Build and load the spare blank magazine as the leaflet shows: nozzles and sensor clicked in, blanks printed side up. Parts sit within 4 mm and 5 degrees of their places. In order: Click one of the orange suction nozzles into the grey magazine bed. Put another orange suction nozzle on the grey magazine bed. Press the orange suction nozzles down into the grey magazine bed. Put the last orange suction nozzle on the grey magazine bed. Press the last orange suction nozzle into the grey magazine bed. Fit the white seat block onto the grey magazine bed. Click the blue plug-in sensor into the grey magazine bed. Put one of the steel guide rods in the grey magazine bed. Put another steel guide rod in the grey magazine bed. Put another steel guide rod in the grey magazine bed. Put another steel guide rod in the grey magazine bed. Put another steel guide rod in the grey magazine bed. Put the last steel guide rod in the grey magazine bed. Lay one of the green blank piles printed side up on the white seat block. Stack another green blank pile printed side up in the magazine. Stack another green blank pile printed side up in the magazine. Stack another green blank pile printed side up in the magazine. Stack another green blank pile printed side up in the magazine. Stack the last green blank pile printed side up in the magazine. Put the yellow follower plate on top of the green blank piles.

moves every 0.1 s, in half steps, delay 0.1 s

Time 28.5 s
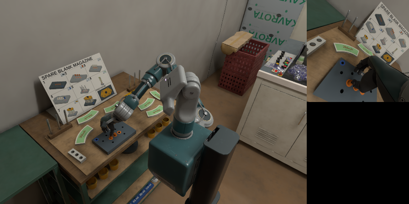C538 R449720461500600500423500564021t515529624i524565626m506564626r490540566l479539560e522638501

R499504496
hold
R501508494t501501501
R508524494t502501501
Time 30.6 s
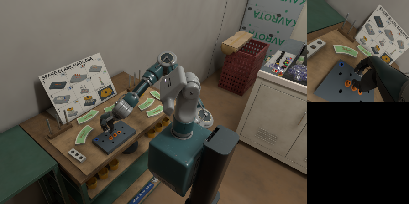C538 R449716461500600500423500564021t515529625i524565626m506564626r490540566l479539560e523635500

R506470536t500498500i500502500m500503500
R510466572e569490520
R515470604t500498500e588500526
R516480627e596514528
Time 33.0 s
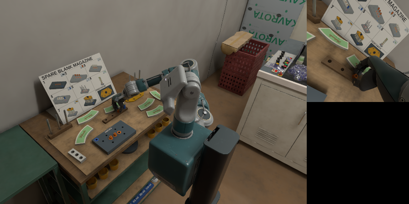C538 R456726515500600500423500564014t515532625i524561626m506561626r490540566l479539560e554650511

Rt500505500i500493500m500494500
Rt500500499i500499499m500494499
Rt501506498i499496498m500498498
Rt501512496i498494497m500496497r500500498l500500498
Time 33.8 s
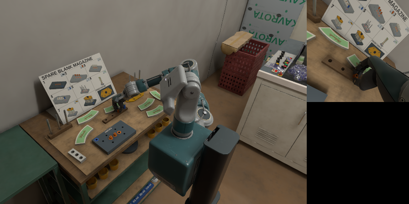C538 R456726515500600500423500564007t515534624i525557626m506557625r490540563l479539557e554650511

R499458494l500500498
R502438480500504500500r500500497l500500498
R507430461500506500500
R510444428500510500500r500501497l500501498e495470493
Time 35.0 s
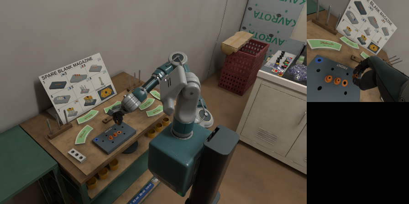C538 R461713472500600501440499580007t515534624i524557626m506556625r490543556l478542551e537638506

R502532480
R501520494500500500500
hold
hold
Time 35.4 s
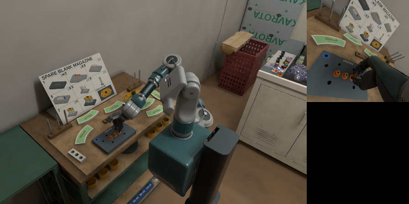C538 R462719468500600500442500582007t515534624i524557626m506556625r490543555l478542551e530641505

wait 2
R501502496500500502500t502518494i497490496m500494497
R503506497501500504500i497489496m500493497
R503510497
R502510498
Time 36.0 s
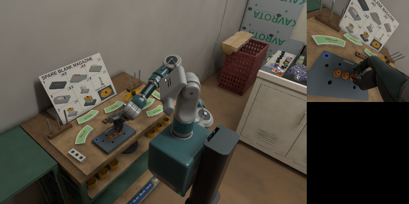C538 R462720468498600500442499582007t515535624i524557626m506556625r490543555l478542551e530641505

R500510498
R500510498
R501510496502500500500t502516495i498490496m499494497
R501512494t502517494i498489496m499493497
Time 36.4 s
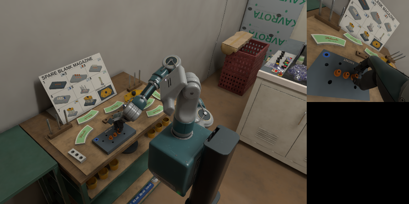C538 R462721468498600501442498582007t515535624i524557626m506556625r490543555l478542551e530643505

R501510496502500500500t503518494
hold
R503506497
hold
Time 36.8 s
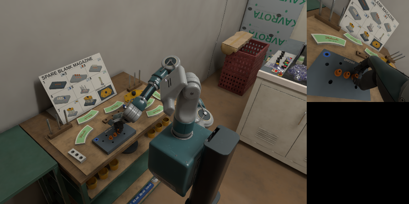C538 R462722468497600501442497582006t515535624i524557626m506556625r490543555l478542551e529643505

Rt502514496i498492497m500495498
R500500498t501505499i499497499m500498499
R498496498t500499500i500501500m500501500
Rt500499500i500501500
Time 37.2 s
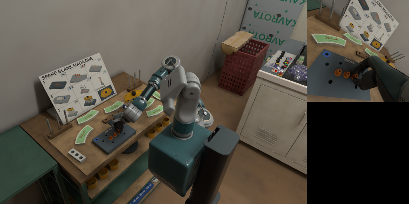C538 R462722468497600501442497582008t515534625i524558626m506556625r490543555l478542551e529643505

Rt500499500i500502500m500502500
R500496498t500498500i500502500m500503500
R500492498t500495500i500507500m500507500r500499501l500499501
R500484498t501495499r500499502l501497503e505484497
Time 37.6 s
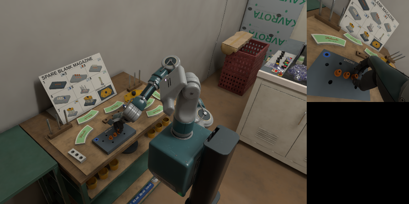C538 R462721468498600501442498581013t514531625i524560626m506559625r490543556l478542551e529643505

R500476498498500498500t501498499i499504499r500498506l500499504
R497472503r500499504l501498504
R491474512498500498500t500501500r500499506l501499505
R489486520498500498500m501500500r500499505
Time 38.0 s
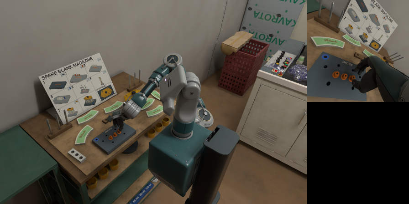C538 R462717469499600501442499581021t515528624i523565625m506564625r490541561l478540555e531640505

R489494522l500500503
R493500513
Rr500500501l500500501
hold
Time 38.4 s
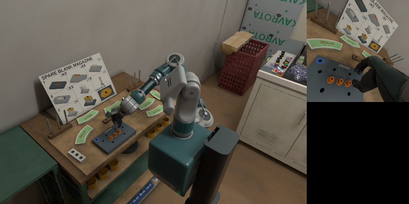C538 R460716473500600500442500582021t515529624i523565625m507564625r490540565l478539559e533639506

hold
R500498498
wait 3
R501508496
R499514496500500498500
R499516496
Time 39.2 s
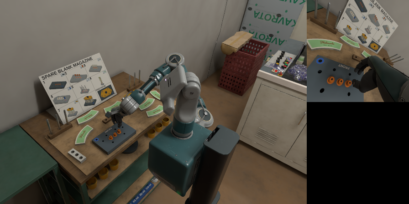C538 R460716473500600500442500582021t515529624i523565625m507564625r490540566l479539559e533640506

R500512498
R500510498
R503508497
R508526494
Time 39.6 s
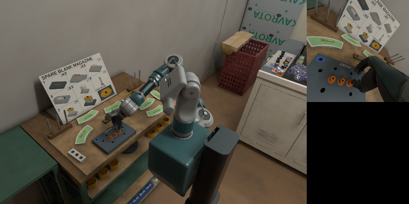C538 R460719473500600500442500581021t515529624i523565625m507564625r490540566l479539559e532641506

R514544491e491520502
R514542493
R509530498t500494503
R497516503t499491504
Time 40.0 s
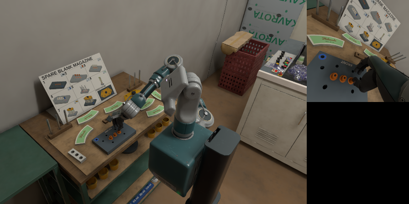C538 R461721472499600500442500581014t516536621i523565625m507564625r490540566l479539559e532642506

R490504508t499489504
R492494506502502498500t499488504
R498484500t499491502
R501476494
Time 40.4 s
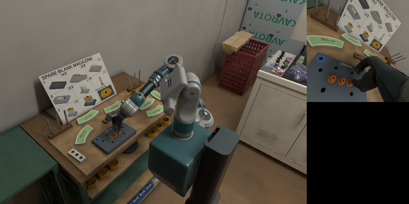C538 R460720473500600499442501582021t515529625i523565625m507564625r490540566l479539559e532642506

R502472492t500501499
Rt501505499
R500494498
Rt500503499
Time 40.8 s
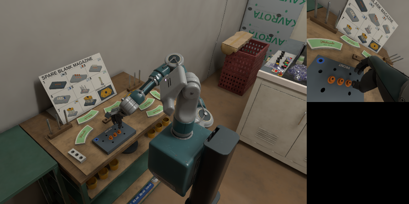C538 R460716473500600500443500582024t515526625i523565625m507564625r490540566l479539559e533640505

hold
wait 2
R501498496
R499496496500498500500
R491486488500488500500
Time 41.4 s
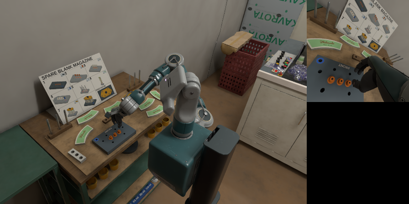C538 R460715473500600500442500582021t515529624i523565625m507564625r490540566l479539559e533639505

R481476477500474500500t500497500i500503500m500504500e503484495
R464474461500456500500t500491500i500509500m500509500e497484493
R450480450500438500500t500488500i500511500m500512500e495494497
R440488441500428500500e486502497
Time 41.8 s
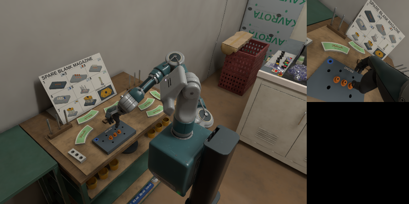C538 R454711467501600500425500566032t515523624i523571625m507571625r490540566l479539559e533637504

R436492438500422500500e480504496
R437496434500420500500e473508494
R437498434500420500500e467510492
R436502436498420500500e459512489
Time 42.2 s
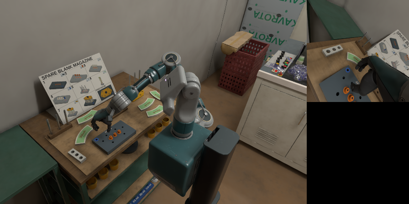C538 R442710455501600501401501516045t515516624i523577625m507577625r490540566l479539559e528637503

R435504436498420500500
R436506436498422502500
R438510437498424502500
R441514442498426502500
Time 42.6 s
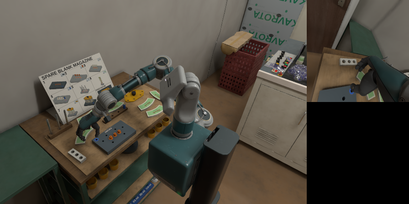C538 R428711442501600501408501461045t515516624i523577625m507577625r490540566l479539559e517640499

R445518444500430500500
R454522451500440500500
R462524459500452502500
R477528474500470502500
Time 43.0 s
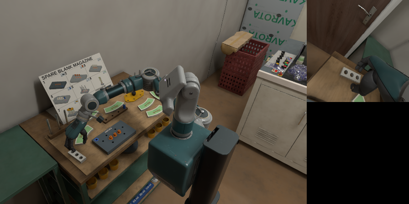C538 R417715431501600500435501424045t515516624i523577625m507577625r490540566l479539559e502655493

R491528488500486500500
R498518498
hold
hold
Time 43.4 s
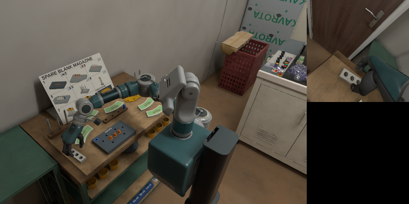C538 R415719429501600500443500418045t515516624i523577625m507577625r490540566l479539559e498662490

hold
hold
R498512498e497504497
R496524499502500502500e497510497
R496534499e495520497
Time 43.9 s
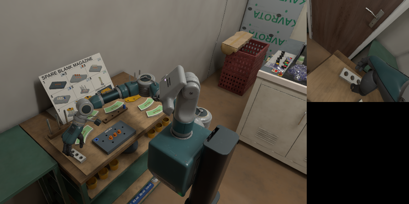C538 R415721429500600500443500418045t515516624i523577625m507577625r490540566l479539559e498662490

R496536499t500504500i500498500m500497500e495520497
R497532497t500506500i500496500m500495500
R498526498t500506500i500496500m500495500
R500516498t500505500i500496500m500495500
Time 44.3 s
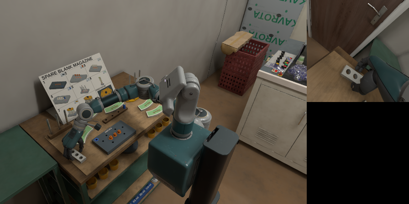C538 R414728429500600500443500418038t515520624i523574625m507574625r490540566l479539559e497665489

Rt500504500i500496500m500495500
Rt500504500i500496500m500495500
Rt500499500i500496500m500499500
Rt500502499i501500500m500498499
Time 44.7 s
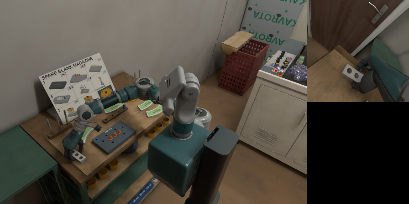C538 R414729429499600500443500418031t515523625i523570625m507569626r490540566l479539559e497666489

Rt501508498i500499499m499496498r500500499l500500499
Rt501515497i499497499m499494498r500500497l501500497
Rt501515497i499494499m499493498
R503496497m500493498r500500497l501501497
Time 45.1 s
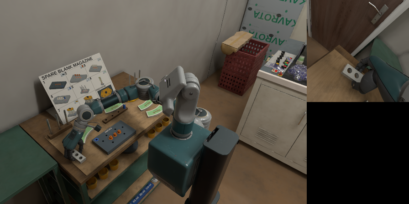C538 R414729429500600500443500418029t515525624i523570625m506569625r490540564l479539557e497666489

R506480501500504500500r500500497l501501497
R513464507500514500500
R532456522500534500500r500500497l500500498
R550458534500552500500e557414538
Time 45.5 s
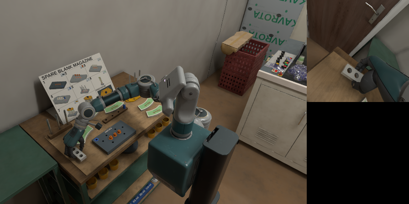C538 R416725431500600500438500422029t515525624i524570625m506569625r490540560l479540554e498664491

R560464542500562502500r500501497l500500498e565392531
R562470543500566502500e563402520
R564476543498570500500e568452528
R566478546498574500500t500513497r499501499l500501499e568492534
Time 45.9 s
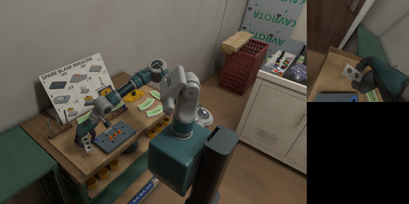C538 R428718440499600501410499456029t515525624i524570625m506569625r490541558l479540552e511644497

R569480550500578500500
R572482553500582500500
R572486553500582500500r500501499l500501499
R571492551500580500500e537492510
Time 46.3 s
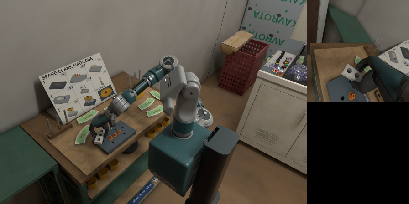C538 R443714451499600500401499511029t515525624i524570625m506569625r490542557l478541551e525642504

R565498548500574498500e522492503
R555508539500562498500e514498503
R540518530500546498500
R523526516500526498500
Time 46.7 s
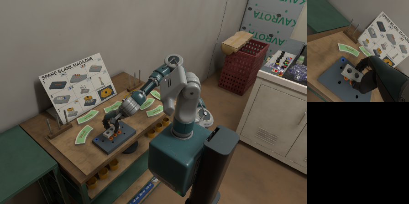C538 R455714461498600500417499556029t515525624i524570625m506569625r490543556l478542551e532641506

R509526504500512498500
R502516498
R500504498502500498500
hold
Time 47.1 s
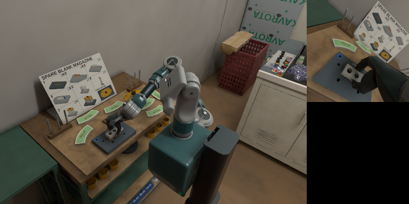C538 R457718463499600500422500563029t515525624i524570625m506569625r490543556l478542551e531644506

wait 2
R500500498
R502504498498500500500
R502508498
R502510498
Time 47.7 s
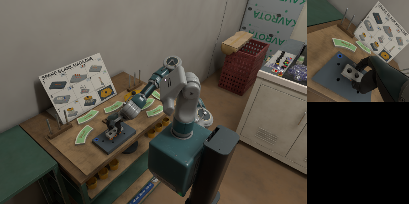C538 R458719463500600500422500563029t515525624i524570625m506569625r490543556l478542551e531644506

R501510496500498500500
R501510496
R500510498
R500512498
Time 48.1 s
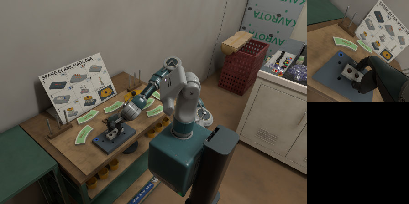C538 R458721463500600499422500562029t515525624i524570625m506569625r490543556l478542551e531646507

R501512496
R501512496
R500510498
R500510498
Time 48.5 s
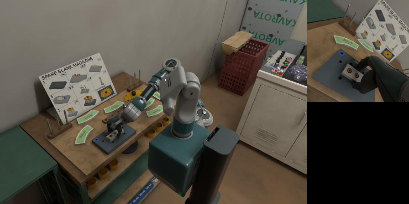C538 R458724463500600499422500562029t515525624i524570625m506569625r490543556l478542551e530647507

R500498498
hold
R500500498
hold
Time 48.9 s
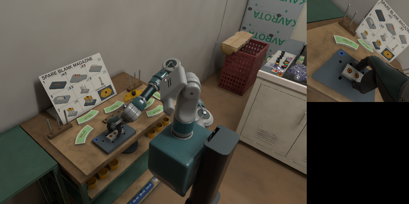C538 R458724463500600499422500562029t515525624i524570625m506569625r490543556l478542551e531647507

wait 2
Rt500508499i499496499m500495499
R500498498t500501500i500499500m500499500
Rt500499500i500501500m500501500
R500494498t500499500i500502500m500502500
R502476500t500498500i500502500m500502500
R502454509t500498500i500503500m500503500
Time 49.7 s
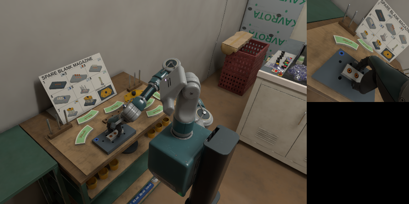C538 R458723463500600499422500562033t515523624i523571625m506571626r490543556l478542551e531647507

R506444544t500496500i500504500m500504500r500499502l500499502
R510446584500502500500t500504500i500497500m500496500r500498510l501497509e591482514
R513456616i500495500e604492513
R514466626m500494500e599504508
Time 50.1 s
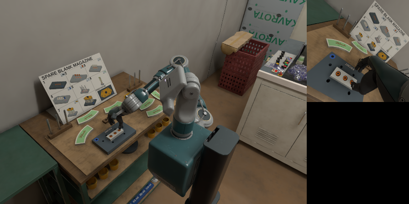C538 R459713473500600499422500562037t515521624i523574625m506573626r490541559l478540554e542643508

R514476630i500499500m500498499r500500502e587514505
R514482630500502500500t501506499i500497500m500496499r500500499l500501499e571518502
R512488626t500501500i500499500m500498500r500499500l500501500e553516500
R512494618t500506498i500496499m500497499r500500499l500500499
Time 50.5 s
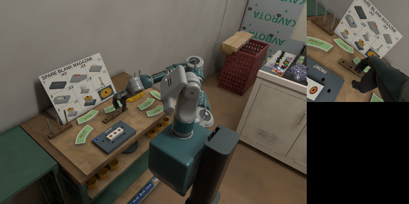C538 R461707500500600499422501563026t515527624i523569625m506567625r490540566l479539559e560645510

R510504599t500497500i500499500m500502500r500500501l500500501
R509516578502502500500m500502500
R504524544t500496501
R502528517
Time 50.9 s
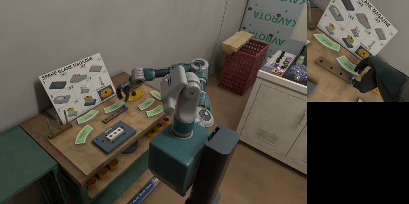C538 R463708522500600499423500564024t515528624i524567625m506567625r490540566l478539559e566648510

R502518500
hold
hold
hold
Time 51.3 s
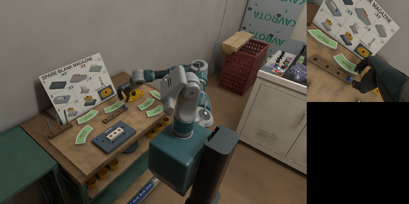C538 R464712525499600499423500564026t515526624i524567625m506567625r490540566l478539560e566650510

hold
hold
hold
R499498496
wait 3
R498512498
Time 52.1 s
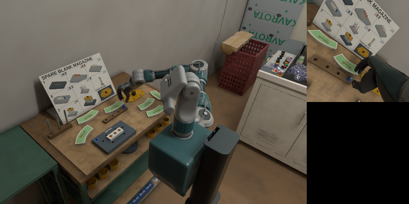C538 R464712525499600499423500564026t515526624i524567625m506567625r490540566l478539560e566650510

R498526498502498498500
R498536498
R498540498t500503500i500497500m500498500e491508502
R500536498t500505500i500495500m500496500
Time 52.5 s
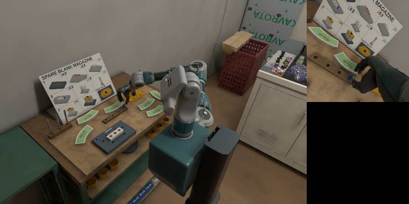C538 R463717525500600500423500563026t515526624i524567625m506567625r490540566l478539560e565652511

R501528496i500495500m500496500
R501516496t500504500i500495500m500496500
Rt500503500i500495500m500495500
Rt500504500i500495500
